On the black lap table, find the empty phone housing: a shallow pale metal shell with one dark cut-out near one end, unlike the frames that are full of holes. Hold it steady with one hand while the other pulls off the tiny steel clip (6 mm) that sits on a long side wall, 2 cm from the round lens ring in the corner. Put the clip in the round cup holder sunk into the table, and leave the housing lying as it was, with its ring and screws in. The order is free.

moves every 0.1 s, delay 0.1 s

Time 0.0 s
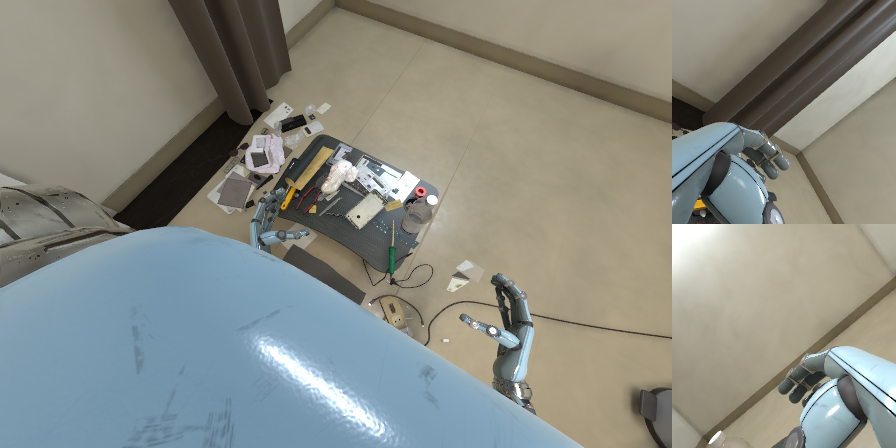C568 R585642260434517573574498567108t516523626i525655627m507655627r489656622l472656603e552591157 L469632311586505552552491415108t516477626i525345627m507345627r489344622l472344603e412584213

hold
Li499500500m500502500
Li497500500m499522502r500512503l500503502
Li494500500m498556491r499547501l502530515
Li493500500m500572471r500579477l507571508
Lm502558455r501573450l509586472
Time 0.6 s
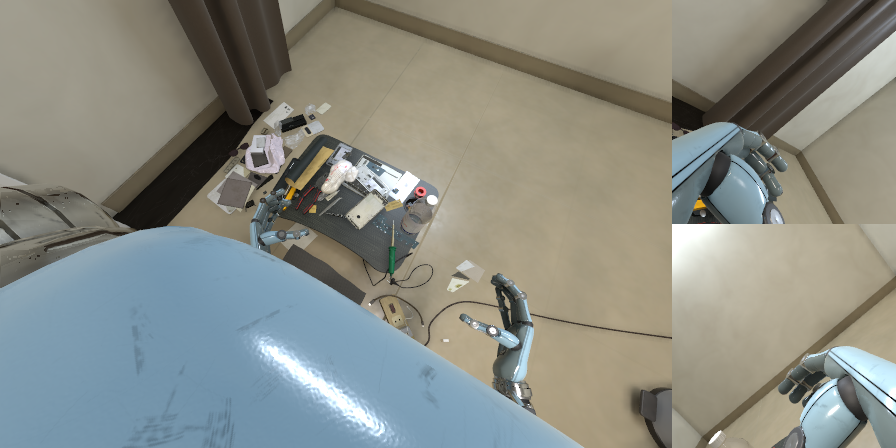C568 R585642260434517573574498567108t516523626i525655627m507655627r489656622l472656603e551591157 L469632311586505552552491415094t516477626i520345627m505388624r488378625l473365615e412584213

Li497500500r502541454l504557448
Lr501511478l502521459
Lt500500499m500502495r501501496l500502480
Lt500501499r501501497
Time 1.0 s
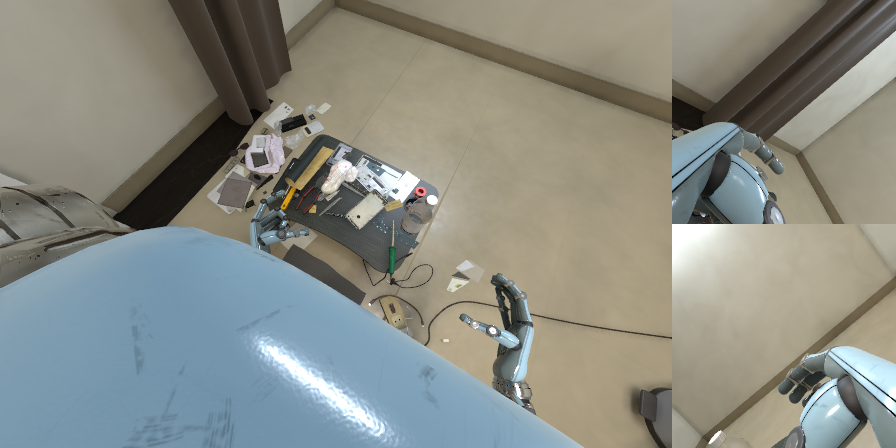C568 R585642260434517573574498567108t516523626i525655627m507655627r489656622l472656603e552591157 L469632311586505552552491415073t516477627i516345627m507431583r490436576l479439569e412584213

Lt500501500l501499496
Lt500503499l501500498
Rt507504501i500504499m500501500 Lr500500498
Rt536527500i501518492m500513499r500505499 Lr500500498
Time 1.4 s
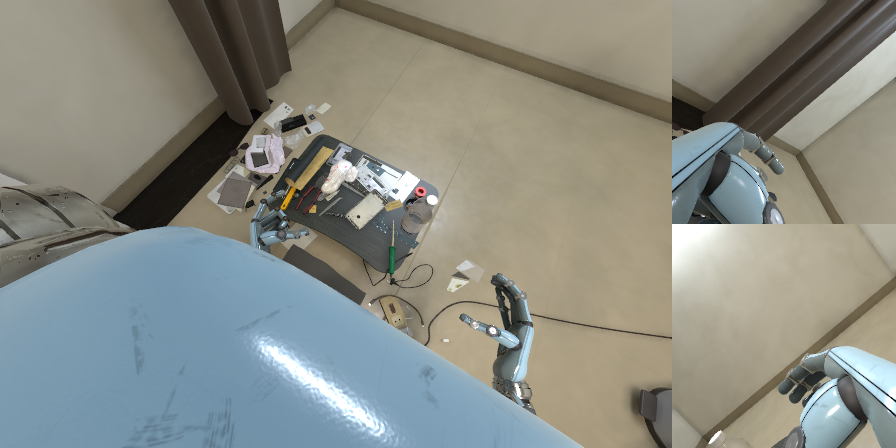C568 R585642260434517573574498567108t516523626i525655627m507655627r489656622l472656603e552591157 L469632311586505552552491415073t516477626i516345627m507431582r491437574l479439564e412584213

Rt559558483i502532480m499537490r498520493l496505495 Lt500501500l501500499
Rt553582457i503538468m498544482r495533484l491510489
Rt513585439i503529469m498543468r493537476l486517478
Rt481562451m499525476r494528475l487516477
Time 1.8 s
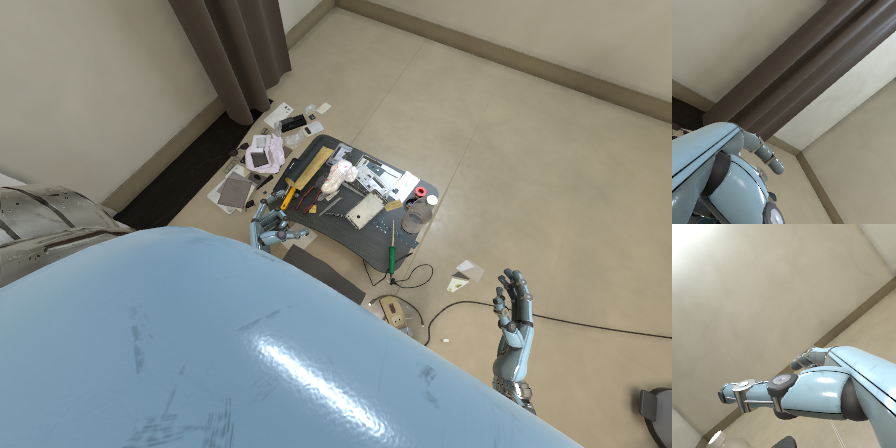C568 R585642260434517573574498567087t584593599i528694601m505698614r485684611l466661598e551591157 L469632311586505552552491415073t516477627i516345627m507431582r491437572l480439563e412584213

Rt480529477i501506491m500508490r497511487l493508489
Rt490507496i501500501m500499502r499503494l497503495
Rt493499507i502490515m500464532r500491511l499499500
Rt490492516i503482524m500393535r504428540l503469525
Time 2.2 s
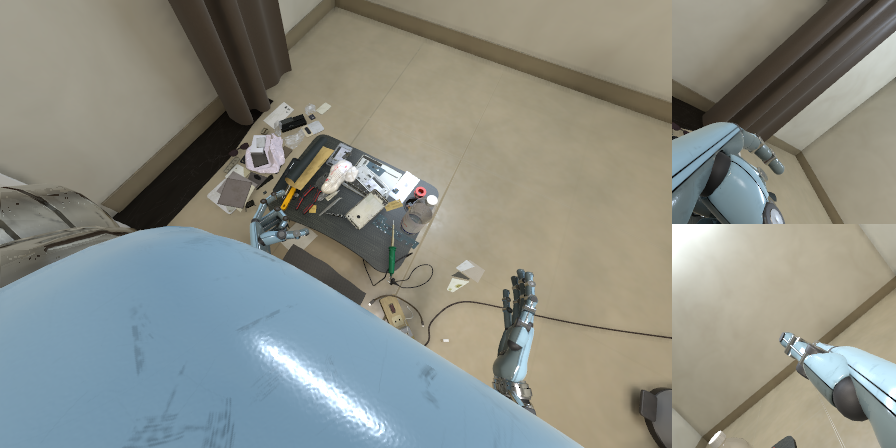C568 R585642260434517573574498567055t564636564i530703589m505712600r481702593l457672584e551591157 L469632311586505552552491415073t516477627i516345627m507431582r491437572l480439563e412584213

Rt481487519i502470531m501359483r509369512l515414524
Rt477485514m501395439r509376454l521393480
Rt483492505m501460441r505434433l514426446
Rt492495502i500492506l508474455
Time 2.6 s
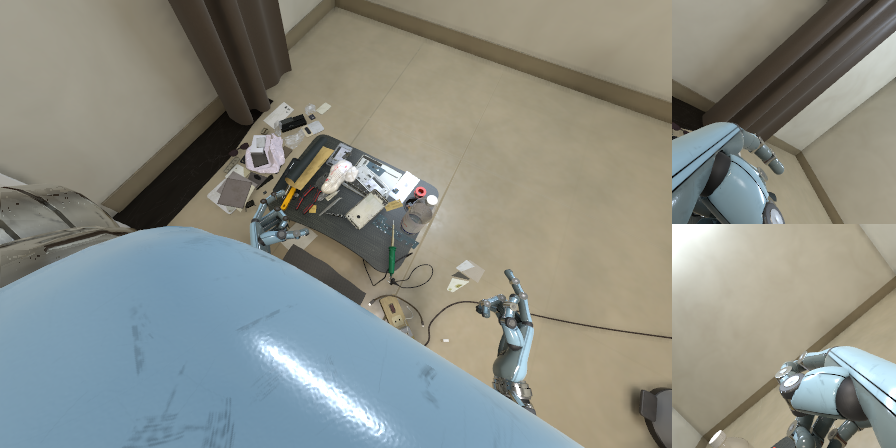C568 R585642260434517573574498567000t540623584i532673622m506564583r490562587l473566592e552591157 L469632311586505552552491415073t516477627i516345627m507431582r491437572l480439563e412584213

Rt497497503m500501495r500499489l503498480
Rt498498503m500500497r500500497 Lt500499500i500502500
R496500507499497496500t498499501r500500498l501501496 L504500503502502504500t500492501i500512500
R489499518498492489500t499500499r500500498 L510501508504505511500t500490502i500512500
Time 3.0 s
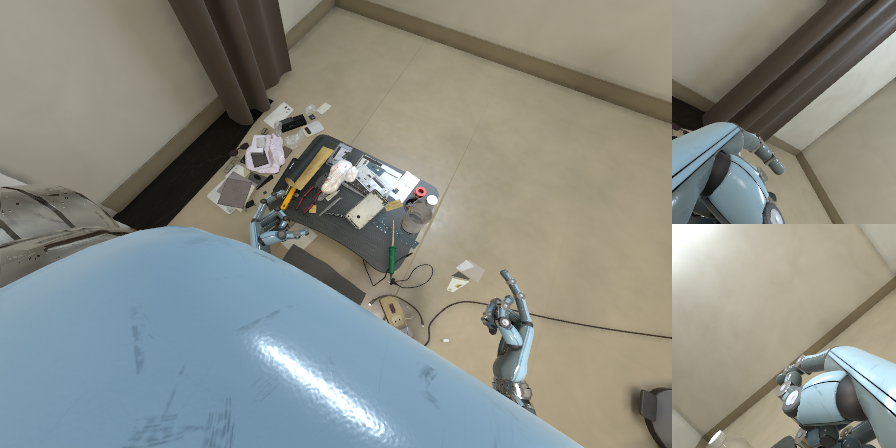C568 R585642261434518573574498567000t535619587i532667627m506563570r491558564l479557558e552591157 L469632311586505551552491415071t516476627i516346627m507431582r491437572l480439563e412584213

R481499529497488482500 L517502514506509519500t500490500i500512500
R475500538497484477500 L523504517508512525500t500487500i500512500
R472500543496482474500 L525505519509513527500i500512500
R471501543495481473500 L526505520510513528500i500512500
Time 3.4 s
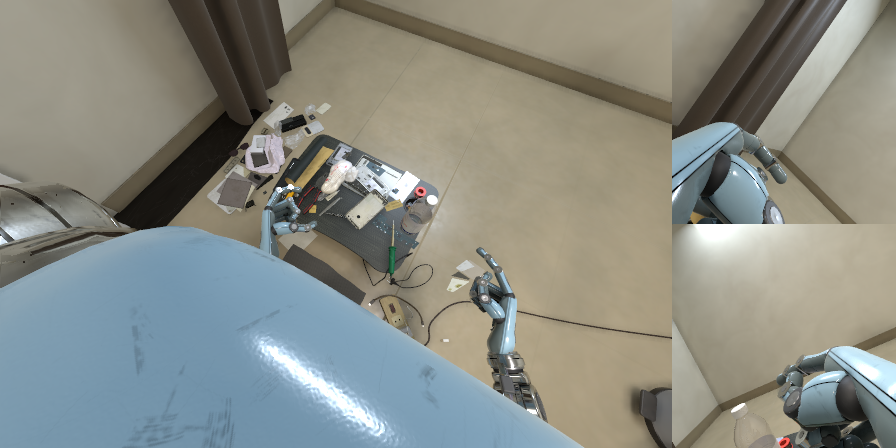C568 R575643274429541558556482581000t534619586i532667627m506563569r491558563l479558557e558593162 L478634317587527540538515409047t516462628i516364627m507431582r491437572l480439563e413588218

R470503543495481472500 L527506520510514528500t500496498i500512500
R470504544495481472500 L528508519509514528500t500496498i500512500
R469505544496481473500e543495539 L527509519509513528500t500492500i500512500
R468506543496481473500e549489549 L528510518510513528500t500488500i500512500
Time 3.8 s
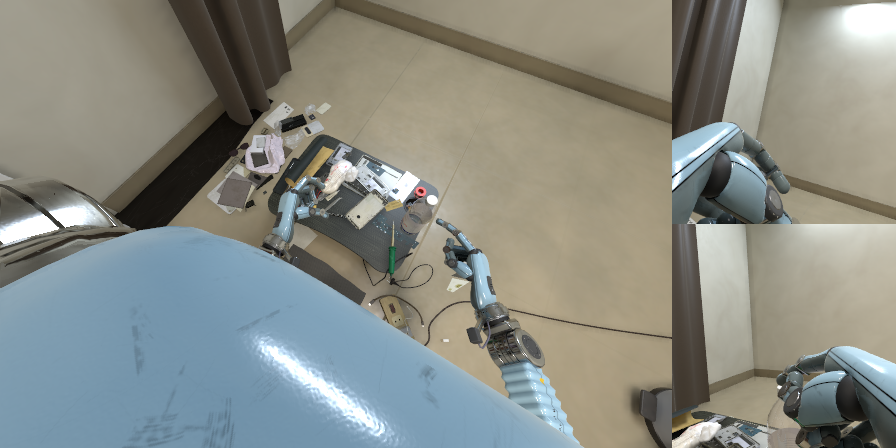C568 R562646292439572535520472594000t534619586i532667627m506563569r491558563l479558557e573593174 L489639326576557529507538408034t516456628i516380627m507431582r491437572l480439563e415594226

R470506541496482475500e554481558 L526510517509513526500t500488500i500512500
R474506536496485477500e553472567 L524510515508511523500t500488499i501511500
R475506532497486479500e546464576 L522510514507510521500t499488499i500505500
R479507528497487481500e534463578 L520510512506509519500t499488499i500504500
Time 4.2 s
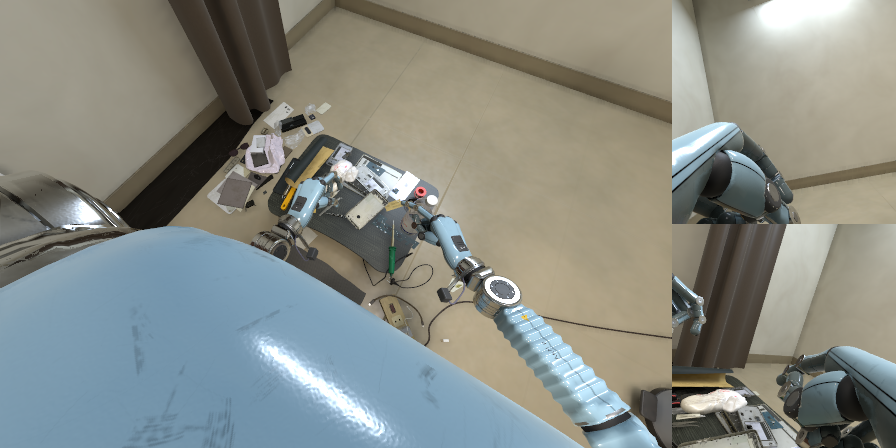C568 R550650308462591518486475596000t534619586i532667627m506563569r491558563l479558557e594586198 L499645333555579527475547415013t517442627i517394627m507430582r491437572l480439563e420601233

R483508525497489483500e520466574 L517509511506508517500t499489501
R486506519497491486500e509473560 L514507508505507514500t499489499
R489503514498493489500 L510505506503505510500t499495500i500504500
R494502507498496494500 L506503503502502505500t499502498i501505499m500501496r499500497l500500498
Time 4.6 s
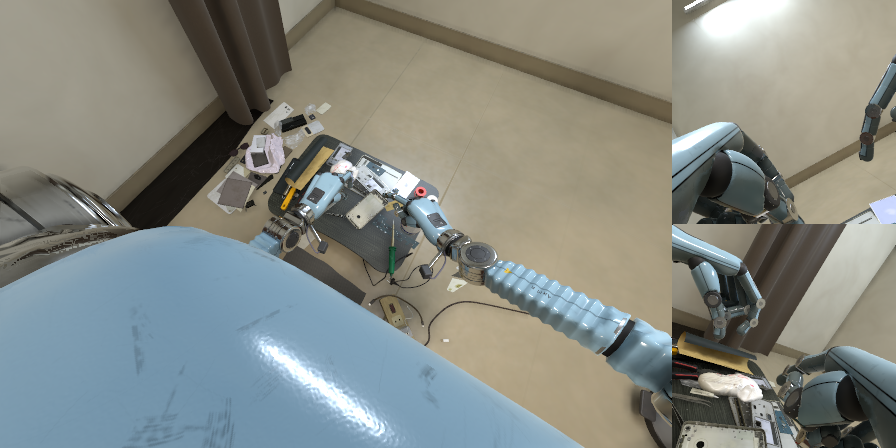C568 R544654318482598511467484593000t534619586i532667627m506563569r491558563l479558557e603574228 L506649337538588528454544423000t518429628i517395627m507431582r491437572l480439563e425605240

Lt498501501i500502500m500501500r499500499l501500500
R500500500 L500499499500500500500t499498500l500500501
Li500502500m501500498r500500498l501500499
Lt498497499i499500500m501499500r500499500l501500501
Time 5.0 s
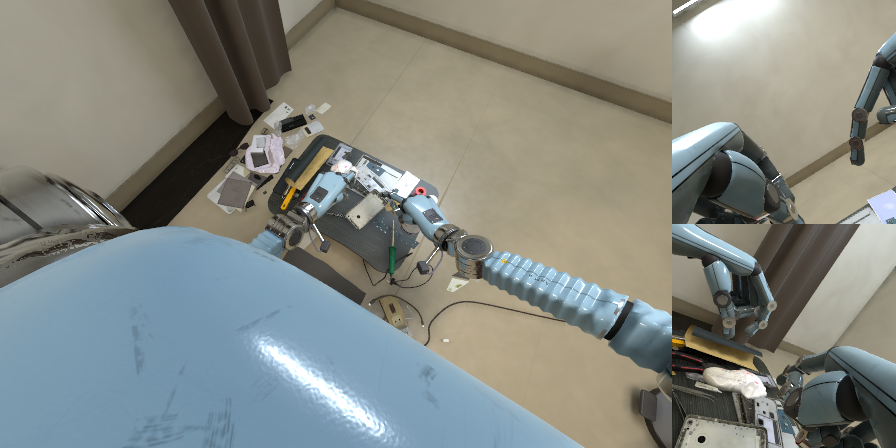C568 R543655319485599509464486592000t534619586i532667627m506563569r491558563l479558557e603570235 L506649338536589529452544424000t518427628i517396627m506432582r490437571l479439562e427606241

R499504500e500509495 L500504499t498501500e499503501
R499511499e500520491 L499511499499500500500t498500499m500498500r500500501e499508501
R499518498e501528491 L499518499e499514501
R500522499500500500500e501532492 L500523500e499517502
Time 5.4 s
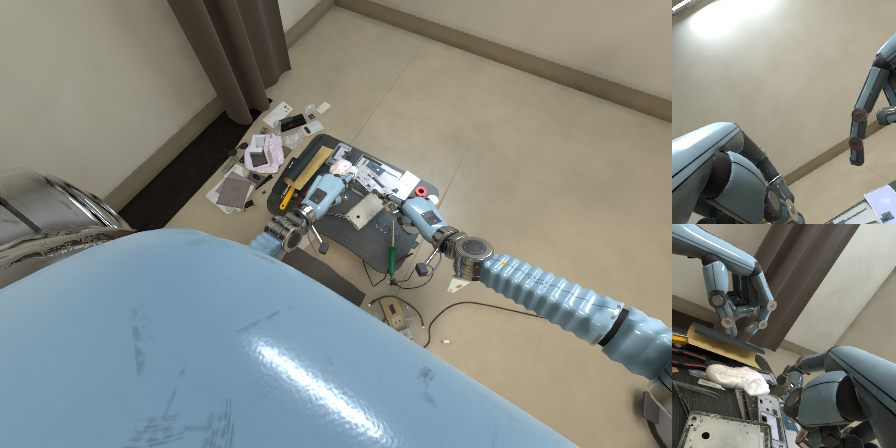C568 R542656318485599509464487592000t534619586i532667627m506563569r491558563l479558557e602573232 L506651337536589528452543423000t519424627i516396627m507432582r491437572l480439563e426605240

R500527500e499536492 L500527500t498501500i500501500e500519504
R499526500500500501500e499534493 L500525500500500500500e500518503
R499521499e502528496 L500521499e500517501
R500518499e504525497 L500518500e500517501
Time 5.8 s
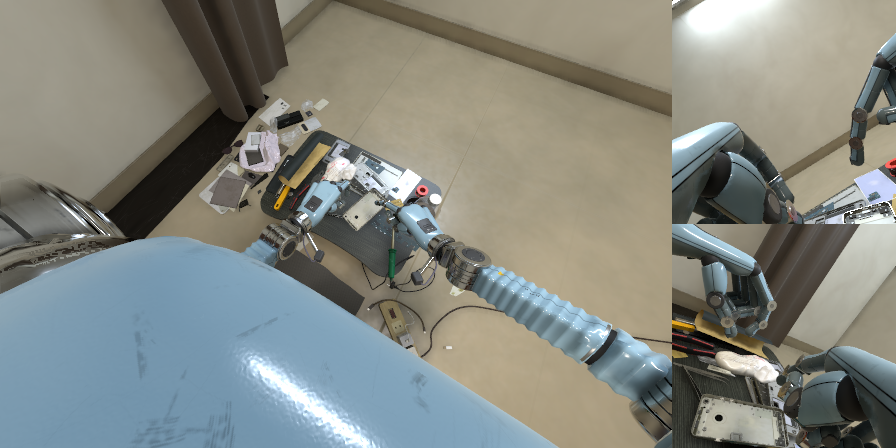C568 R543656311484598508464487592000t534619586i532667627m506563569r491558563l479558557e604575223 L507651330536589527452543423000t518425626i517396628m507432582r491437572l480439563e427601235

R500520500e502527497 L500520500e500517501
R500521500e501528496 L500520500e500517502
R500519500e502527497 L500519500e500517501
R501519500e503526497 L500519500e500517501
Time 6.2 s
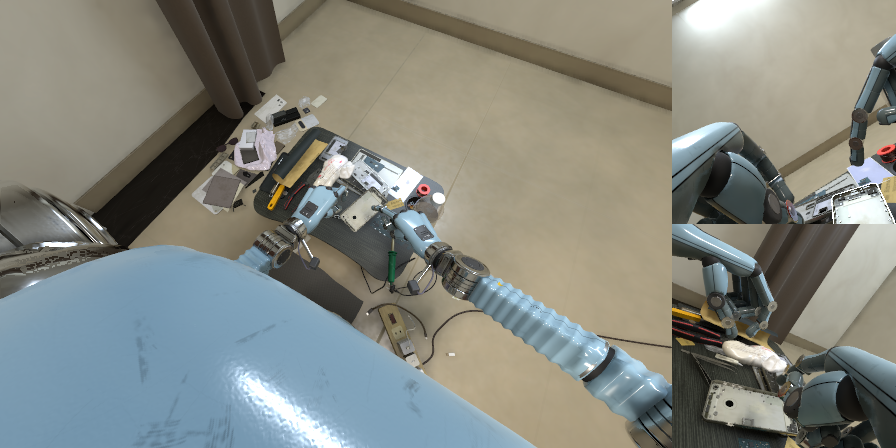C569 R539657304484598508465487593000t534619586i532667627m506563569r491558563l479558557e600579214 L503651323536589527451543424000t518425626i517396628m507432581r491437572l480439563e422601229

R500519500e502527496 L500519500e500517501
R500518501e501528495 L500518500e500517502
R500517501e501527495 L500517501e500517501
R501513501501500499500e503525495 L500512501e500516500
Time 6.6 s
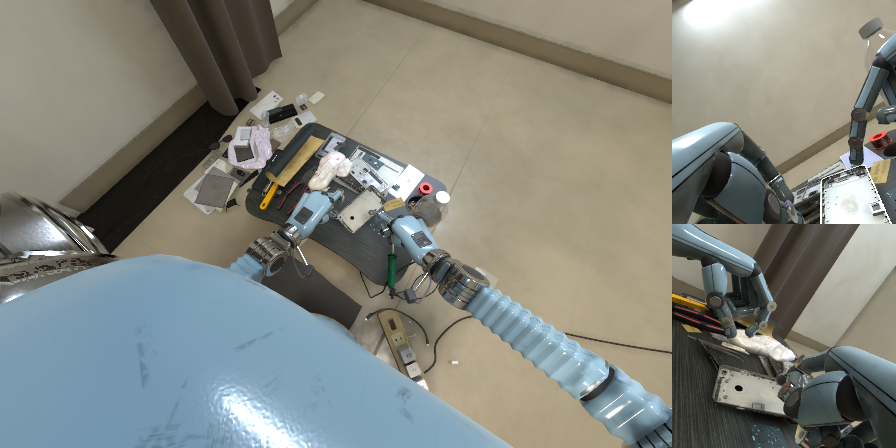C569 R535654299484598508465487593000t534619586i532667627m506563569r491558563l479558557e597580207 L499649318536589527451543424000t518425626i517396628m507432581r491437572l480439563e419598225

R501505501e500517494 L501505501501500500500e500510500
hold
hold
hold
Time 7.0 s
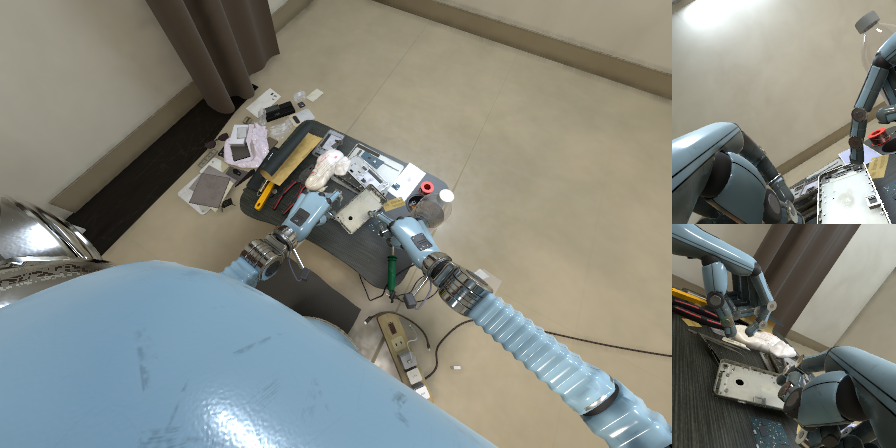C568 R530650300485599509464486592000t534619586i532667627m506563569r491558563l479558557e593581206 L494645318536589528452543424000t518425626i517396628m507432581r491437572l480439563e413596224

R500501500 L500501500
hold
Rl501500499
hold
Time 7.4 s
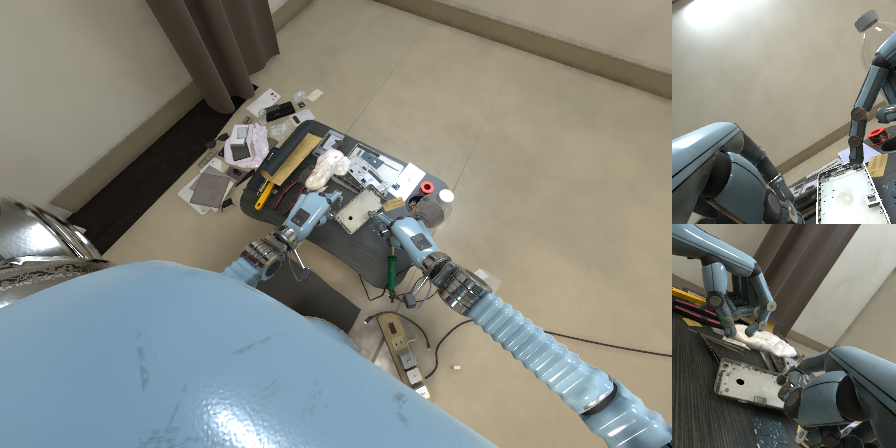C568 R530651300485599509464486592000t534619586i532667627m506563569r491558563l479558557e592581206 L494646318536589528452543424000t518425626i517396628m507432581r491437572l480439563e414596224

hold
hold
hold
hold
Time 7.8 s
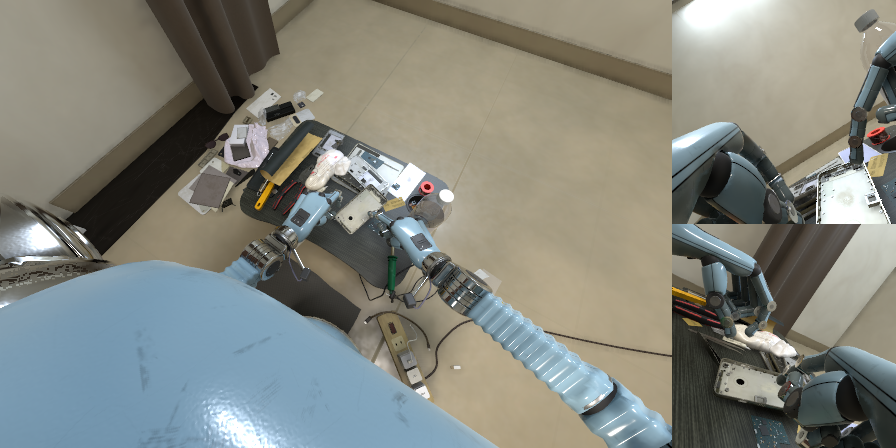C568 R530651300485599509464486592000t534619586i532667627m506563569r491558562l479558556e592581206 L494646318536589528452543424000t518425626i517396628m507432581r491437572l480439563e414596224

R499501500 L500500500
R493503502 L504503502497499502500e501503505
R486507504 L508507505493497505500e503506510
R480513506 L512510509489494509500e506510517
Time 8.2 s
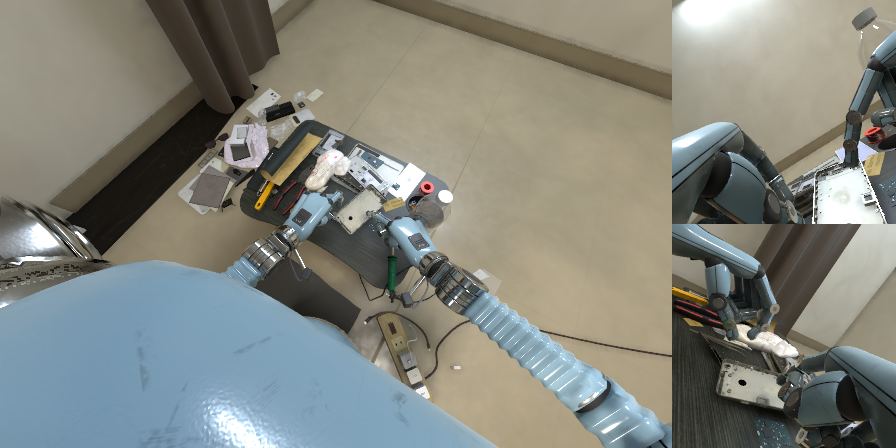C568 R528652300485599509464486592000t534619586i532667627m506563569r491558562l479558556e592582206 L495647318534591525451540423000t518425626i517396628m507432581r491437572l480439563e414596225

R480517506 L514511509488493510500e510511521
R486518504 L512510506490495509500
R493515502 L509507504493497507500
R498508500 L505504502
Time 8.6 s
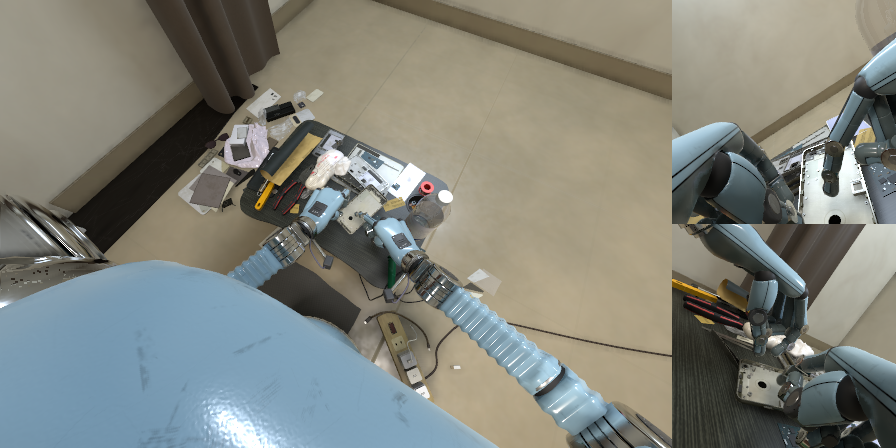C568 R523653300485599509464486592000t534619586i532667627m506563569r491558562l479558556e586584207 L501646319520597513454521414000t518425626i517396628m507432581r491437572l480439563e419595231

R500502500 L501501500499499501500
hold
L500500500
hold
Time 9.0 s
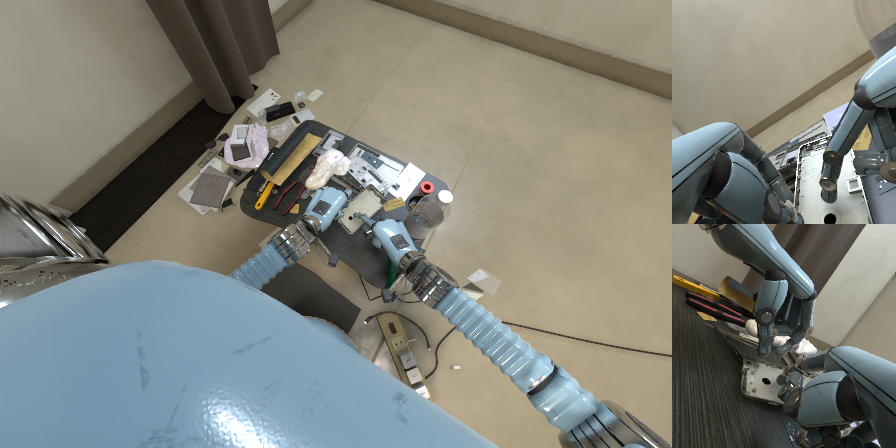C568 R523654301485598509464486592000t534619586i532667627m506563569r491558562l479558556e585585207 L502647320518598511455518413000t518425626i517396628m507432581r491437572l480439563e421596232

R499504499
R499509499501501500500
R500509498
R501507498
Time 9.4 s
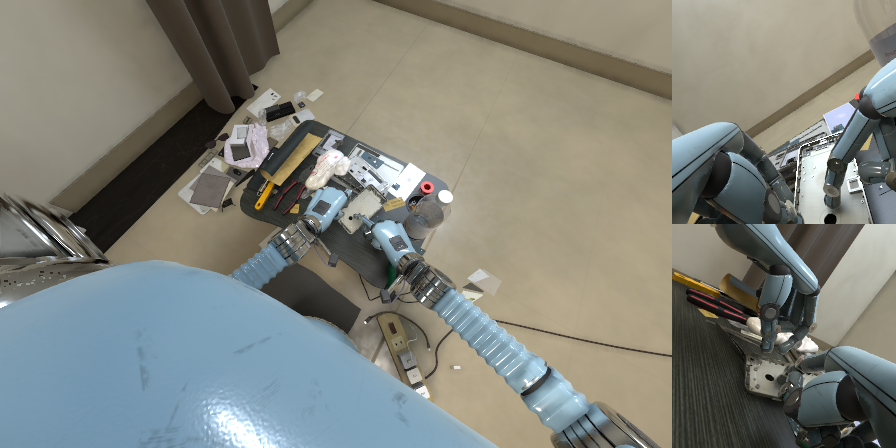C568 R522657300485598510465485593000t534619586i532667626m506563569r491558562l479558556e583586206 L502647320518598511455518413000t518425626i517396628m507432581r491437572l480439563e421596232

R501509497
R502511495
R502513495i499496503
R502514495
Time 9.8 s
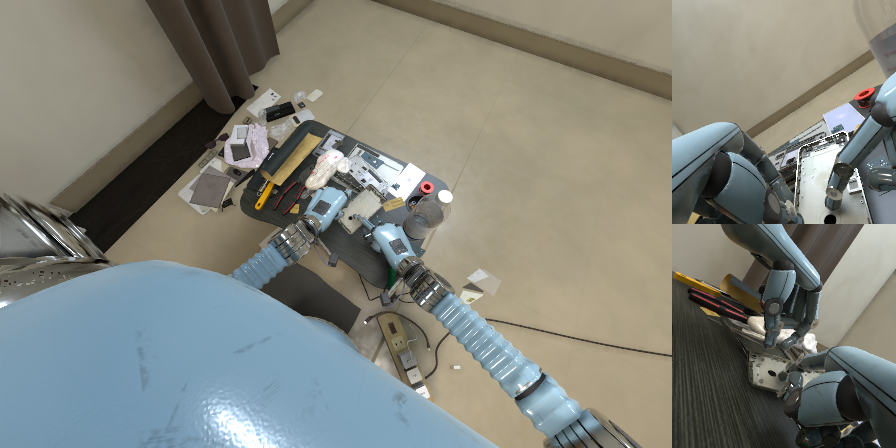C568 R523659300484598512465483592000t534619586i533673623m506563569r491558562l479558556e581588204 L502647320518598511455518413000t518425626i517396628m507432581r491437572l480439563e421596232

R502513495 L500500500
hold
hold
Ri498486509
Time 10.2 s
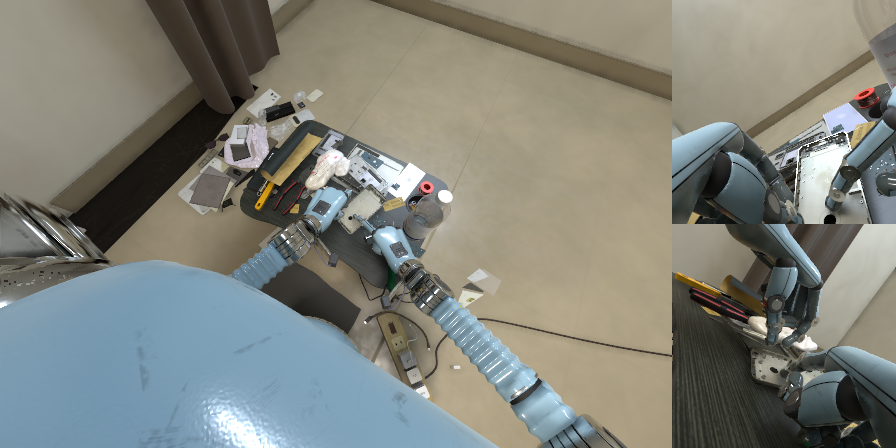C568 R523660299483598514465481592000t534619586i533676621m506563569r491558562l479558556e580589202 L502647320518598511455518413000t518425626i517396628m507432581r491437572l480439563e421596232

Ri497485510
Ri497483511 L500501500
R501509498i497482511 L500506500
Ri498484510 L501511500499500500500
Ri497483510 L501512500
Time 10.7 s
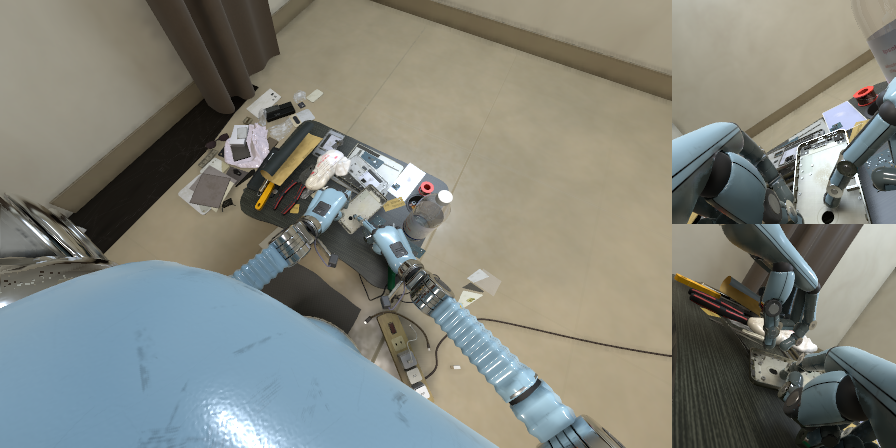C568 R523660299483597514465480592000t534619586i533674622m506563569r491558562l479558556e579589202 L502649320517598511455518413000t518425626i517396628m507432581r491437572l480439563e422596232

Ri497482511 L501510500
Ri497480511 L500506500500500499500
Ri497479512 L500504499
Ri497478512 L500502499
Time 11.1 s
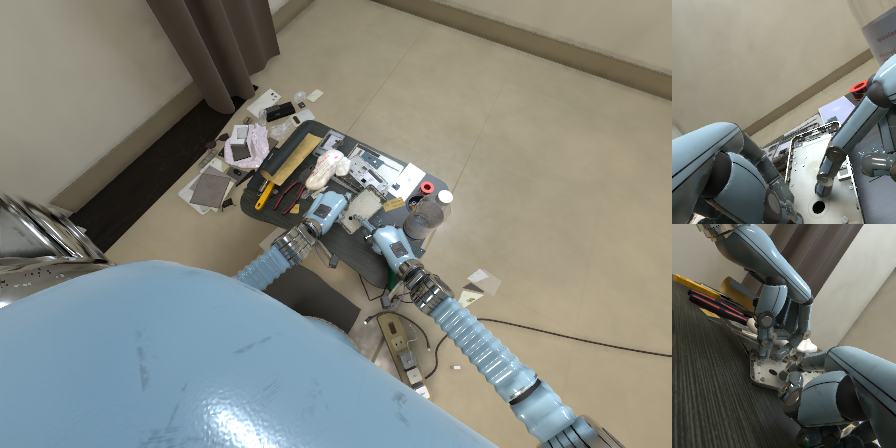C568 R523659300482597515465480592000t534619586i532673623m506563569r491558562l479558556e579589202 L502652320518598510455518413000t518425626i517396628m507432581r491437572l480439563e423597232

Ri497478512
Ri497477512
Ri497476512
Ri496475513
Ri496475513 Le494500507
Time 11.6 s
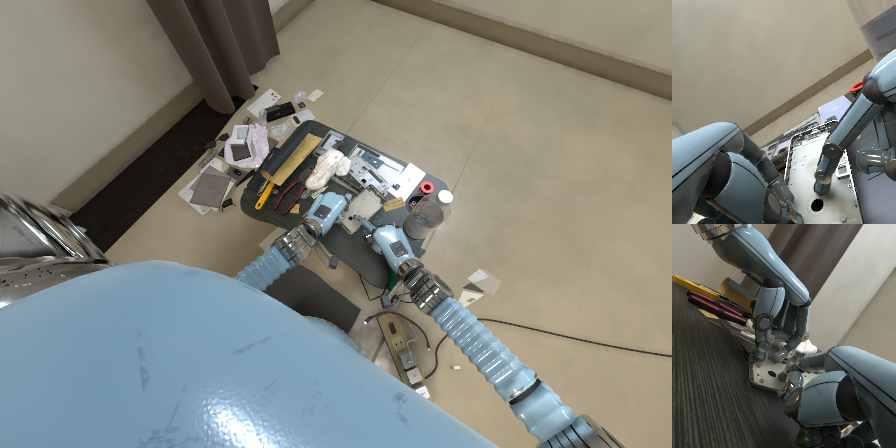C568 R523659300482597515466480592000t534619586i532670625m506563569r491558562l479558556e579589202 L503652319518598510455518413000t518425626i517396628m507432581r491437572l480439563e423597232

Ri496475512 Le488499514
Ri497474512 Le486498517
Lt498497500i500505500e488498515
R502514495493500496500 L500501500501499499500t498495500
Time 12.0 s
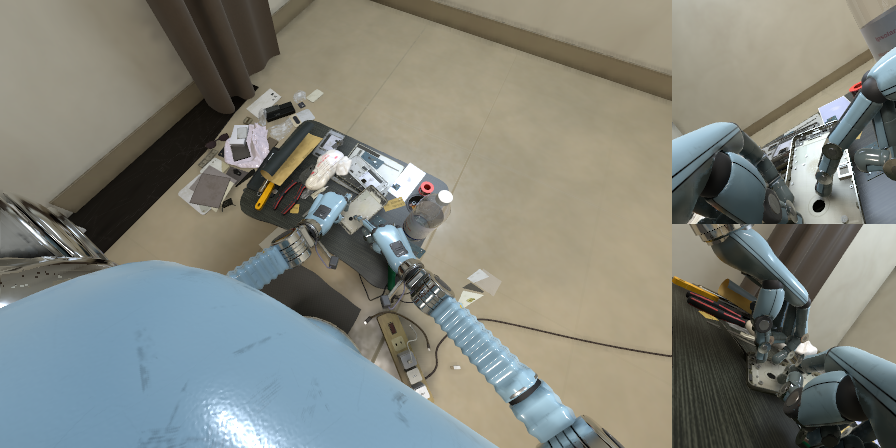C568 R523659300482597515466479592000t534619586i532668626m506563569r491558562l479558556e579589202 L503652319518598511455518413000t518425626i517396628m507432581r491437572l480439563e419596236

Ri496475512 L500502500503497499500e507501491
Ri496474512 L500503500503497499500t499500500i501505500
L500503500502497498500t498506501i501505500
L499503500500496499500i501505500e507501493
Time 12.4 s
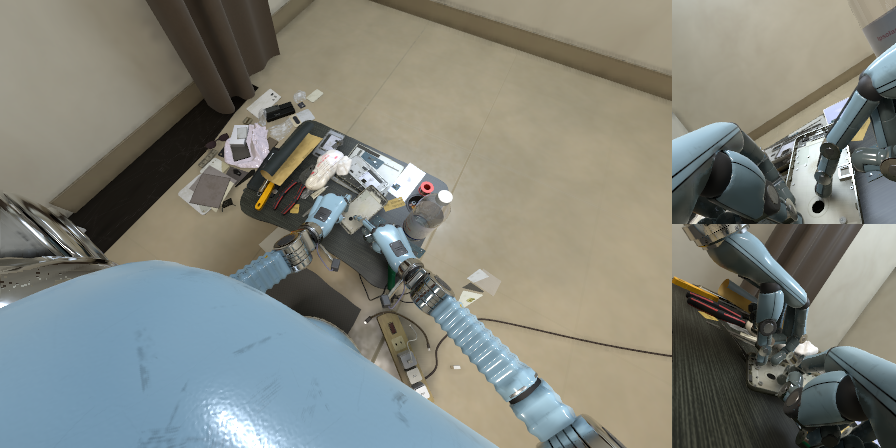C568 R523659300482597515465479591000t534619586i532667626m506563569r491558562l479558556e579589202 L503653320520597515458522412000t518424627i517400628m507430582r491437572l480439563e421597235

Ri497474512 L499503500498496500500i501505500m500501500e502501499
L498504500497496500500t498502500i500501499e501502501
L498504500497495500500t499500498i501502499m500501497r500500497l501500498e502502501
L498504500497494500500i501502499m500501496r500500496l501500497e502501502
